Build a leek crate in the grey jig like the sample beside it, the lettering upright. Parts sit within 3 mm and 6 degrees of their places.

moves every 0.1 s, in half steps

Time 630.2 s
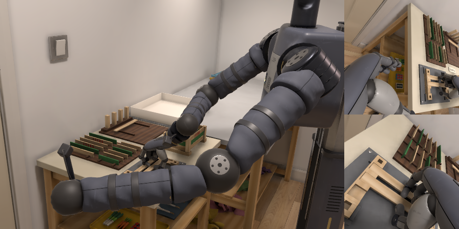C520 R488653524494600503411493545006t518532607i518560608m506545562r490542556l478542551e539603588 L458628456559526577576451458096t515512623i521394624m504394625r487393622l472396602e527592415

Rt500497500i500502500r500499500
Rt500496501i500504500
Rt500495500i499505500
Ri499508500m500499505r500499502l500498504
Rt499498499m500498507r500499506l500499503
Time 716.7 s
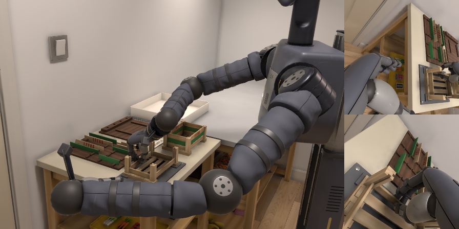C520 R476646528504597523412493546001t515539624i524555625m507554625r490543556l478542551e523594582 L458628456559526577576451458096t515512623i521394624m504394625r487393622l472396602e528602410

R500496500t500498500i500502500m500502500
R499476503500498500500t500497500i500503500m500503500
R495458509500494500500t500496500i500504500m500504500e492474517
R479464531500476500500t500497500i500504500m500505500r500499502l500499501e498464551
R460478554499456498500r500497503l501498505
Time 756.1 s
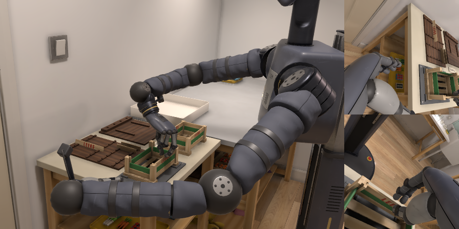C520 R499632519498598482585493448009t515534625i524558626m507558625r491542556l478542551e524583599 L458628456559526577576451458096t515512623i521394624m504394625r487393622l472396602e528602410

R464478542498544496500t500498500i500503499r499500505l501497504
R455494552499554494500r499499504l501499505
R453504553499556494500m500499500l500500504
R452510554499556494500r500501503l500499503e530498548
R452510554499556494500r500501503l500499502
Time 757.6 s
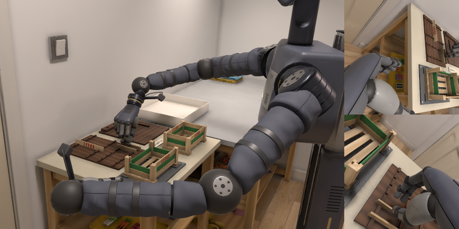C520 R463642559497600494457494410013t515532625i523560625m507561626r490540566l478539559e540582623 L458628456559526577576451458096t515512623i521394624m504394625r487393622l472396602e528602410

R488512512502512499500
hold
hold
R502498499500500500500
hold
R500502500
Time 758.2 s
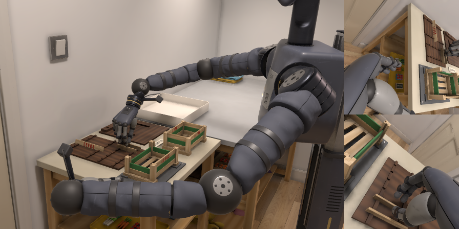C520 R462644560498600495452495413013t515532625i523560625m507561626r490540566l478539559e540583622 L458628456559526577576451458096t515512623i521394624m504394625r487393622l472396602e528602410

R500512500498500501500
R500520500
R498522501498500501500
R497518499
R499512498
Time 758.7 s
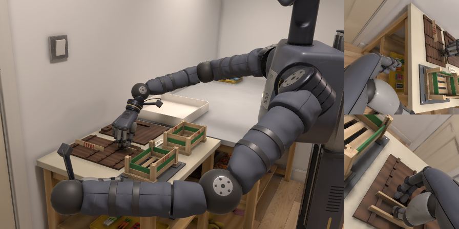C520 R461648560497600494452493413013t515532625i523560625m507561626r490540566l478539559e540585621 L458628456559526577576451458096t515512623i521394624m504394625r487393622l472396602e528602410

R502506499
hold
hold
hold
Rt500505500i500496500m500495500
R500500500t500506500i500495500m500494500
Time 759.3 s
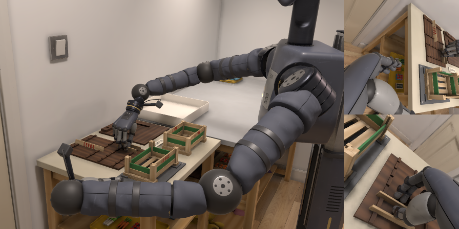C520 R461649560497600494452493413009t515534625i524559626m507558626r490540566l478539559e540586621 L458628456559526577576451458096t515512623i521394624m504394625r487393622l472396602e528602410

Rt500506500i500495500m500494500
Rt500506500i500495500m500494500
R500498500t500506500i500495500
R501482497t500503499i500499500m499498499e498486505
R504466489t501508496i499498498m499496497r500500498l501500499e497476508
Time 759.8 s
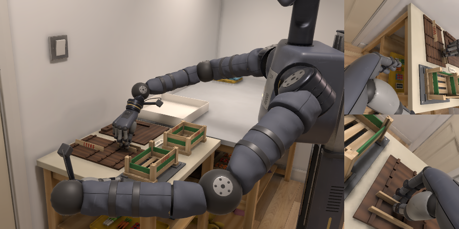C520 R462646560497600494452493413001t515538625i524554626m506554626r490540566l478539559e540585622 L458628456559526577576451458096t515512623i521394624m504394625r487393622l472396602e528602410

R512452462t501510496i499497498r500500497l501500497
R524446435
R528444418t501510497i499495499m500495498r500500497
R531448410r500500497l501501498
R532460403l501501498e473476477
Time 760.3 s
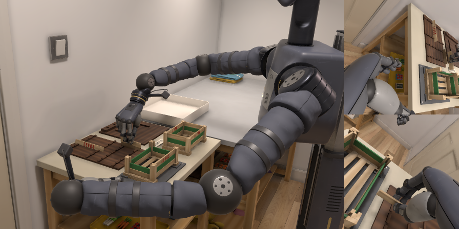C520 R468633540497600494452493413000t515539624i524554626m507554626r490540561l479540555e537578621 L458628456559526577576451458096t515512623i521394624m504394625r487393622l472396602e528602410

R533470400i499495498r500500497l500501498e466478467
R534478398
R535482400r500501497l500500498
R532490408
R526498421r500501498l500501498
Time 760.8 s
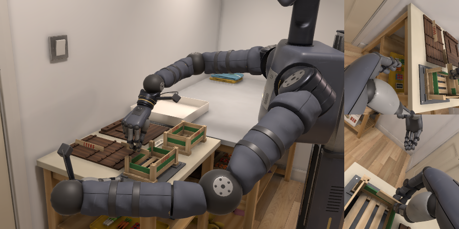C520 R477628514497600494452493413000t515539624i524554625m507553626r490541558l479540553e528575610 L458628456559526577576451458096t515512623i521394624m504394625r487393622l472396602e528602410

R519508444
R512516467
R506512484r499501499l500501499
R503504497498500501500
hold
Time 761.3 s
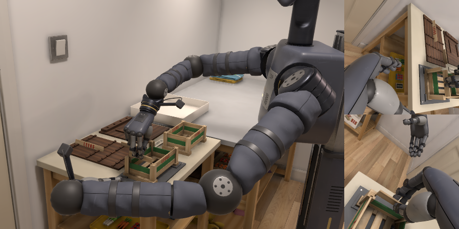C520 R479630507497600494452493413000t515539624i524554625m507553626r490542556l478542551e525577604 L458628456559526577576451458096t515512623i521394624m504394625r487393622l472396602e528602410

hold
R501502502498498501500
R501506502498496501500
R501510502e501498502
R501512502
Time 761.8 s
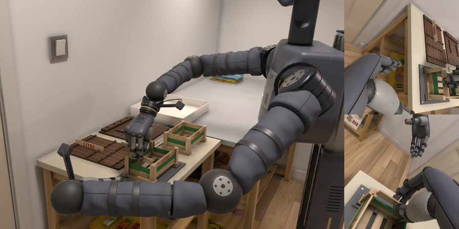C520 R479632508496600493453492412000t515539624i524554625m507553626r490542556l478542551e525577605 L458628456559526577576451458096t515512623i521394624m504394625r487393622l472396602e528602410

R500514500
R500520500
R500520500
R500516500
R500510500
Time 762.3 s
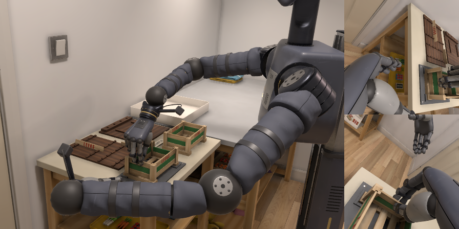C520 R479636508496600493453492412000t515539624i524554625m507553626r490542556l478542551e526579604 L458628456559526577576451458096t515512623i521394624m504394625r487393622l472396602e528602410

R500504500500498500500
hold
R501500502500500500500
hold
hold
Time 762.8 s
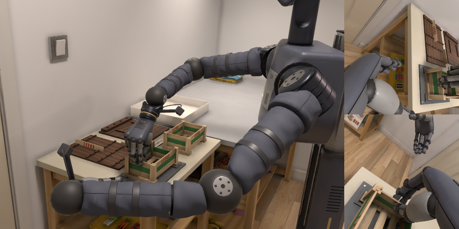C520 R479636508496600492454492412000t515539624i524554625m507553626r490542556l478542551e526579604 L458628456559526577576451458096t515512623i521394624m504394625r487393622l472396602e528602410

Rt500507498i499497499m499496498r500501500
Rt500503499i500499499m500499499
R500498500502500499500t500499500i500501500m500501500r500499500
R500494500t500498500i500502500m500502500r500499500
R500478500t500497500i500503500m500503500
R498462510t500496500i500504500m500504500
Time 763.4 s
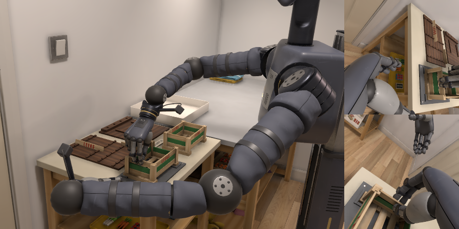C520 R479634508497600493454493412004t515537625i524556625m506556626r490541556l478542551e525578604 L458628456559526577576451458096t515512623i521394624m504394625r487393622l472396602e528602410

R490464546t500496500i500505500m500506500r500500503l501498502
R480478583r500499503l500499503
R475498603m500502500r500499507l501498505
R473516608500502500500l500499503e543500558
R473524608l501498503e541504550
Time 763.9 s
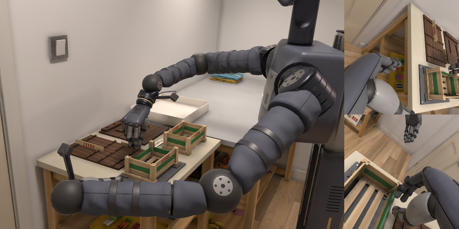C520 R474631529496600493453492412013t515533625i524561625m507561626r490540562l478540556e533576617 L458628456559526577576451458096t515512623i521394624m504394625r487393622l472396602e528602410

R474526605r500500502l501499503e537508540
R474528605r500500502
R474530605r500500502
R476530596500502500500l500500501
R481530582l500500501
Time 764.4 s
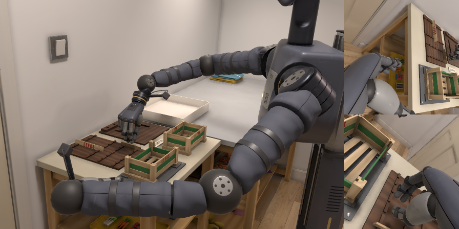C520 R467639557497600493452492413013t515533625i524561625m507561626r490540566l479539559e543579626 L458628456559526577576451458096t515512623i521394624m504394625r487393622l472396602e528602410

R485526561
R489522540
R494514520
hold
hold
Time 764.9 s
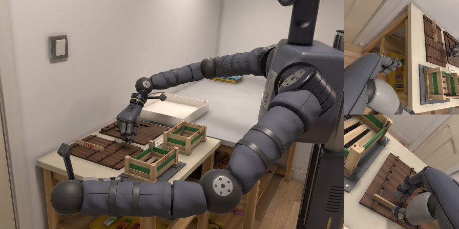C520 R465643567497600493452492413013t515533625i524561625m507561626r490540566l479539559e545582627 L458628456559526577576451458096t515512623i521394624m504394625r487393622l472396602e528602410

hold
hold
R501510497
R501522497
R502526499503500501500e496506495
R500520500e497500497
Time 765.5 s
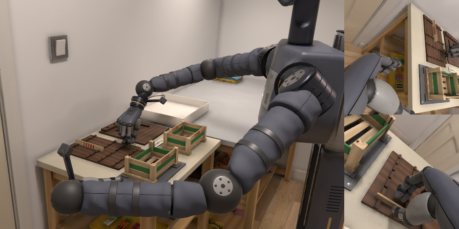C520 R465647566496600494452493412013t515533625i524561625m507561626r490540566l479539559e544583626 L458628456559526577576451458096t515512623i521394624m504394625r487393622l472396602e528602410

R500512500500500500500
R500506500
hold
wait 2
Rt500506500i500495500m500494500
hold
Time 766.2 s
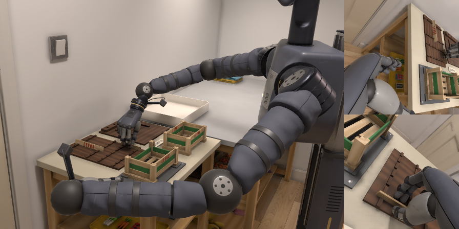C520 R465649566496600494452493412011t515534625i524560625m507560626r490540566l479539559e544584626 L458628456559526577576451458096t515512623i521394624m504394625r487393622l472396602e528602410

Rt500506500i500495500m500494500
Rt500506500i500494500m500494500
R502490499t500501500i500495500m500498500
R505472498t500504499i500499500m499498499
R517452488t501509496i499499498m499496497r500500499l500501499
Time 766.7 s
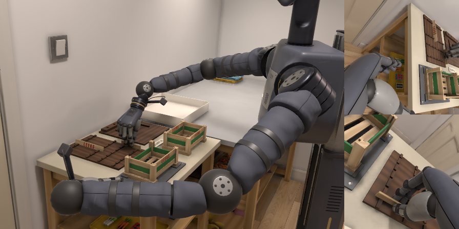C520 R465646566496600494452493412002t515537625i524554626m507554626r490540566l479539559e545583627 L458628456559526577576451458096t515512623i521394624m504394625r487393622l472396602e528602410

R536434471t501513496i499498498m499495497r500500497l501500497
R552426460t501511496i499496498
R561422454t501510497r500500497l501501497
R569440448r500500497l501501497e515464520
R578474440e509476511
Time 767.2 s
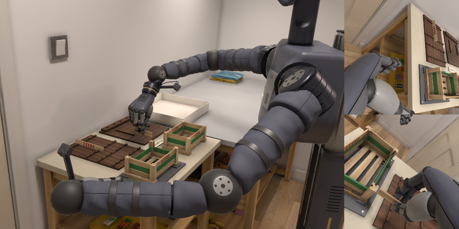C520 R479628555496600494452493413000t515540625i524555625m506554626r490540562l479540555e549573633 L458628456559526577576451458096t515512623i521394624m504394625r487393622l472396602e528602410

R581498436r500500497l500500498
R575506441
R561510454r500501497l500500498
R541514469
R522514481
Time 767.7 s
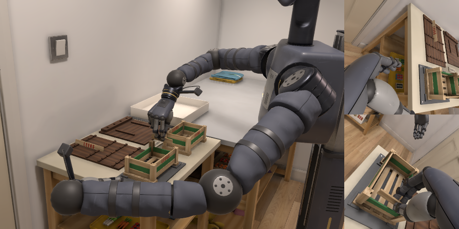C520 R497629542496600494452493413000t515540625i524555625m506554626r490541558l479540552e550574634 L458628456559526577576451458096t515512623i521394624m504394625r487393622l472396602e528602410

Rr500501498l500501499
hold
hold
R500500504500492500500t500509497r499501499l500501499
R500500504498486501500
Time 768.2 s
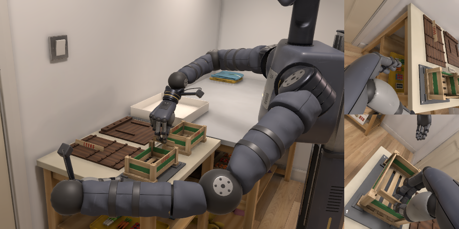C520 R498630541496600494454493411000t515540625i524555625m506554626r490542556l478541551e550574633 L458628456559526577576451458096t515512623i521394624m504394625r487393622l472396602e528602410

R499502503
R501506502
R501510502
R500512500
R500514500
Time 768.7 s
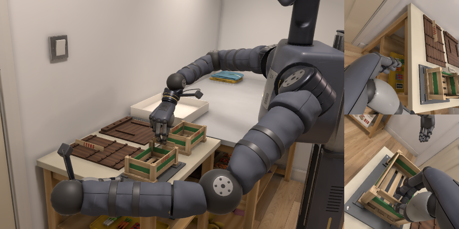C520 R498632541496600493458492410000t515540625i524555625m506554626r490542556l478542551e551575633 L458628456559526577576451458096t515512623i521394624m504394625r487393622l472396602e528602410

R500518500
R500520500
R500516500
R500510500
hold
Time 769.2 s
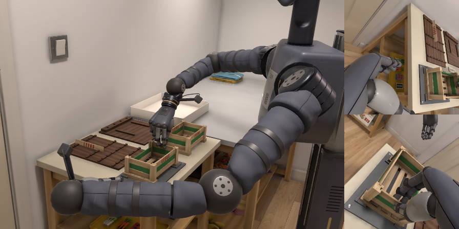C520 R497637541496600493458492410000t515540624i524555625m506554626r490542556l478542551e551577633 L458628456559526577576451458096t515512623i521394624m504394625r487393622l472396602e528602410

hold
Rt500507498i499496499m500496499r500501500
R500500500502500499500t500502499i500499499m500499499r500501500
R500498500t500499500i500501500m500501500r500499500
R500494500t500498500i500502500m500502500r500499500
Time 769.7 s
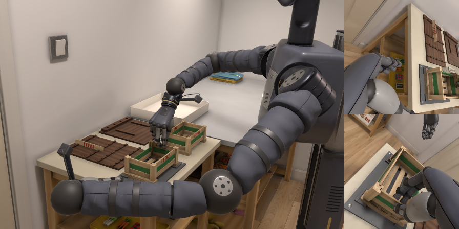C520 R497636541497600494458493410002t515538625i524556625m506555626r490542556l478542551e550577633 L458628456559526577576451458096t515512623i521394624m504394625r487393622l472396602e528602410

R500478500t500497500i500504500m500503500e496484500
R490460502t500496500i500505500m500504500
R456460515500500504500t500495500m500505500r500500503l500499503
R422472526497502508500t500497500i500502500r500499503
R403490532495504509500r500499507l501498506
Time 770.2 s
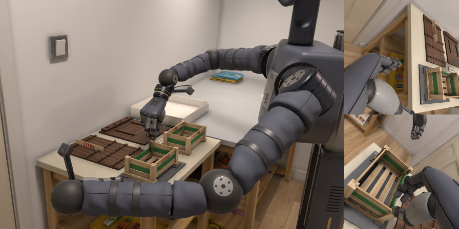C520 R486628545493599492457490410013t514533625i524561625m506561626r490541559l478541553e548573632 L458628456559526577576451458096t515512623i521394624m504394625r487393622l472396602e528602410

R396504532496504511500l501499503
R395516535498504510500m500500499e471514473
R395520535498504510500r500500502l500500502e469518468
R397524534497504512500r500500502e469526463
R399528533497502512500r500500502e466532456
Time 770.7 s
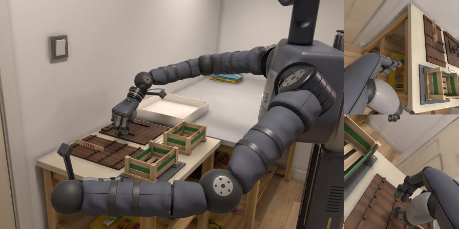C520 R457633554484598490455483412013t515533625i524561625m506561625r490541565l478539558e541578624 L458628456559526577576451458096t515512623i521394624m504394625r487393622l472396602e528602410

R397528534497504512500r500500502l500500502e462532449
R399530533499504512500
R408530529498504510500
R420530526498502510500l501500501
R441528519499502507500
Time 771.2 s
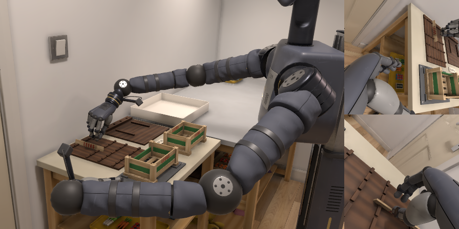C520 R432641562475596487455477414013t515533625i524561625m506561625r490541566l479539560e530587607 L458628456559526577576451458096t515512623i521394624m504394625r487393622l472396602e528602410

R464526512500502504500
R484514507
hold
hold
R500500500
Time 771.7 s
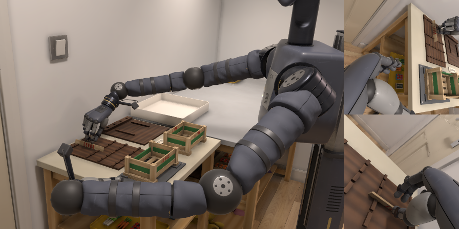C520 R429644563474596487455476414013t515533625i524561625m506561625r490541566l479539560e526588600 L458628456559526577576451458096t515512623i521394624m504394625r487393622l472396602e528602410

hold
R500502496509500496500
R499506494525500487500
R498510495529502485500
R498514496516502493500
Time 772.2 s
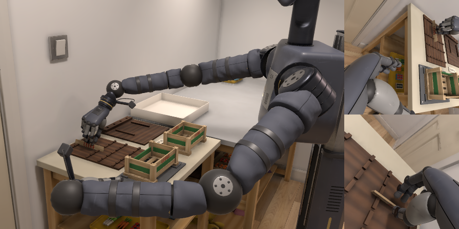C520 R429646563481598502453493412013t515533625i524561625m506561625r490541566l479539560e523584596 L458628456559526577576451458096t515512623i521394624m504394625r487393622l472396602e528602410

R500518500
R501518502
R500512500
R498508496
R498504495
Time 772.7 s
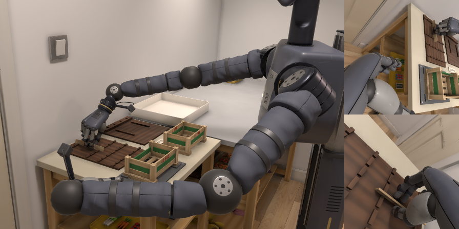C520 R429649562481598502453493412013t515533625i524561625m506561625r490541566l479539560e523585593 L458628456559526577576451458096t515512623i521394624m504394625r487393622l472396602e528602410

hold
hold
hold
Rt500506500i500496500m500496500
hold
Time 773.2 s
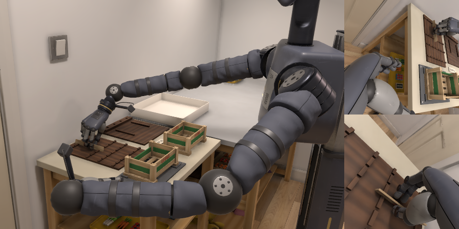C520 R428649562481598502453493412009t515535625i524559625m506559625r490541566l479539560e522586592 L458628456559526577576451458096t515512623i521394624m504394625r487393622l472396602e528602410

Rt500506499i500495500m500496500
Rt500506499i500495500m500496500
Rt500505500i500495500m500496500
Rt501500500i500498500m501500500
Rt501504498i499498499m500499499r500500499l500500499
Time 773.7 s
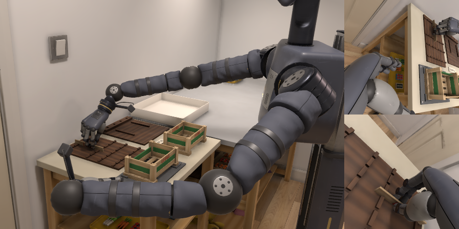C520 R429649562481598502453493412002t515538625i524555626m507556625r490541566l479539560e522586592 L458628456559526577576451458096t515512623i521394624m504394625r487393622l472396602e528602410

Rt501509496i498497498m500497498r500500497l500500497
R502490499500498500500
R507472497500494500500i499496498r500500497l501500497
R521462489500482500500r500500497l501501498
R542462477500462500500m499496499l501501498e509482531
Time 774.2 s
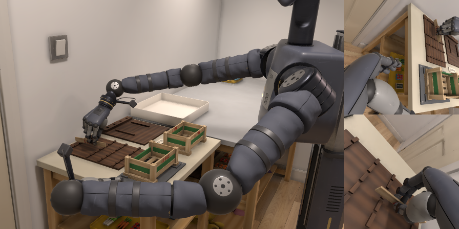C520 R432644560481598500462493408000t515540624i524555625m507556625r490541562l479540556e523584596 L458628456559526577576451458096t515512623i521394624m504394625r487393622l472396602e528602410

R557466471500448500500r500500497l500500498
R564470467500444500500
R568474466499442498500i499496499r500501497l500500498
R566474467499442498500
R565476465499442498500
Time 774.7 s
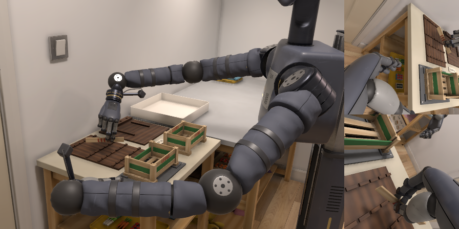C520 R449636551483598491513493401000t515540624i523555625m506555625r490541558l479540553e525582601 L458628456559526577576451458096t515512623i521394624m504394625r487393622l472396602e528602410

R565478465500442500500m500497498r500501498l500501498e492488497
R565478465500440500500
R566478467501440497500
R565480465501442497500t500508498r499501499l500501499
R565482463499442498500
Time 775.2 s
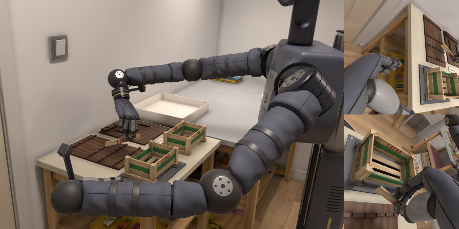C520 R467630542490598484563494422000t514540624i523555625m506555625r490542556l478542551e523580600 L458628456559526577576451458096t515512623i521394624m504394625r487393622l472396602e528602410

R561486465499444498500
R556492469500448500500e489492481
R546500476500458500500
R532510484499472498500
R519514489501484497500
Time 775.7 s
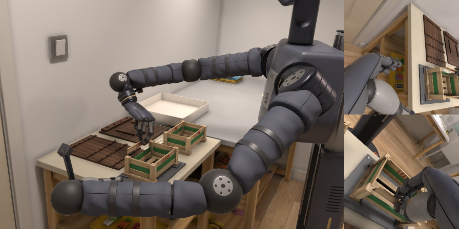C520 R479630535497598481587493451000t514540624i523555625m506555625r490543556l478542551e522579596 L458628456559526577576451458096t515512623i521394624m504394625r487393622l472396602e528602410

hold
R502500499500498500500
hold
hold
R499504503497504497500
R498506505493506494500
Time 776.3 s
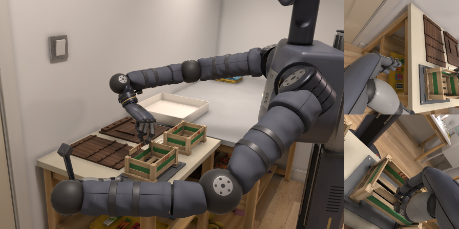C520 R480631535498598481588492452000t514540624i523555625m506555625r490543556l478542551e522580595 L458628456559526577576451458096t515512623i521394624m504394625r487393622l472396602e528602410

R497508503
R501512502
R502516499
R500518500
R500518500
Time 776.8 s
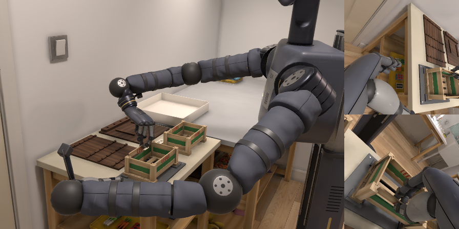C520 R480634535500598479587490451000t514540624i523555625m506555625r490543556l478542551e522582595 L458628456559526577576451458096t515512623i521394624m504394625r487393622l472396602e528602410

R500518500
hold
hold
hold
hold
Rt500504498i500498499m500498499
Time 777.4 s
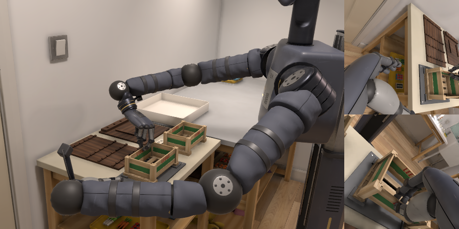C520 R480637535499598479587490451000t514540624i523555625m506555625r490543556l478542551e522583594 L458628456559526577576451458096t515512623i521394624m504394625r487393622l472396602e528602410

Rt500499500i500499500m500499500
Rt500498500i500502500m500502500
R500494500t500498500i500503500m500503500
R493478494504506498500t500497500i500505500m500505500
R482460488508514499500t500492500i500508500m500508500r500499502l500499501
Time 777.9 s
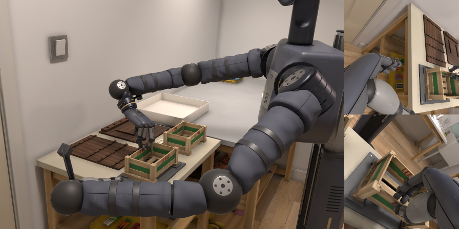C520 R479635535500598480586490449006t514537624i524558625m506558625r490543556l478542551e522582594 L458628456559526577576451458096t515512623i521394624m504394625r487393622l472396602e528602410

R471438478514522496500t501484500i500515500m500515500r500499504l501497503
R464420472517528495500t501478500i500521500m500521500l500499504e477446468
R463416470518530496500t501481500i500518500m500517500r500499506l501499503e477438467
R465424474517528499500t500488500l501499505
R471442480514522498500r500499505
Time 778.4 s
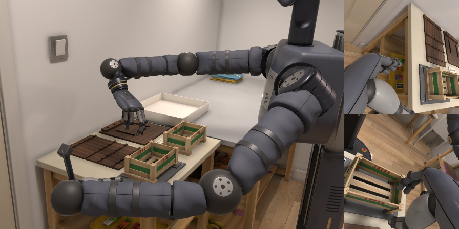C520 R470616529500600495571497429053t515513625i524581625m506581625r490541563l478540556e517569586 L458628456559526577576451458096t515512623i521394624m504394625r487393622l472396602e528602410

R480462485511516500500l500500504
R490482491l500500502
hold
R499500503500502500500
hold
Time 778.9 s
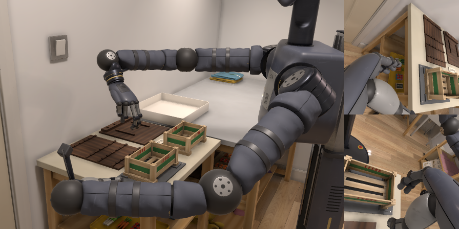C520 R467610527500600500565500424056t515511625i524582625m506582625r490540566l478539559e515566582 L458628456559526577576451458096t515512623i521394624m504394625r487393622l472396602e528602410

R500500500
hold
hold
hold
hold
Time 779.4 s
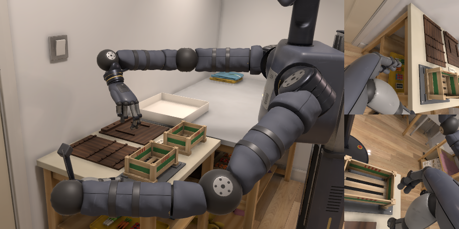C520 R467610527500600500565500424056t515511625i524582625m506582625r490540566l478539559e515566582 L458628456559526577576451458096t515512623i521394624m504394625r487393622l472396602e528602410

hold
hold
hold
hold
hold
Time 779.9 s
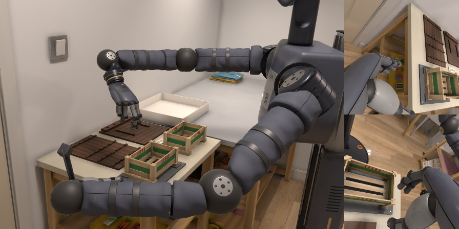C520 R467610527500600500565500424056t515511625i524582625m506582625r490540566l478539559e515566582 L458628456559526577576451458096t515512623i521394624m504394625r487393622l472396602e528602410

done
